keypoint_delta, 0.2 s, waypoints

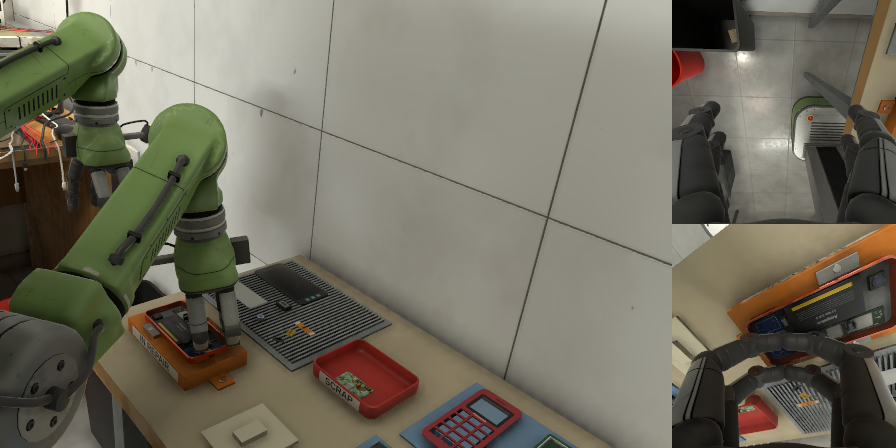R -108 437 603, 13 99 -1, -31 5 95, 0, tips 19 -7 129, 18 5 129, -18 6 131, -18 -6 131. L -322 379 818, 0 100 0, 68 0 -73, 126, tips 18 74 147, 18 -74 147, -18 -74 147, -18 74 147. Base. Camera 1205, 4 40 92, 99 -10 0

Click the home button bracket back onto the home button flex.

R500506499501499499501499499t500503500i500496499m500495498r500505498 L500500500 B500500500
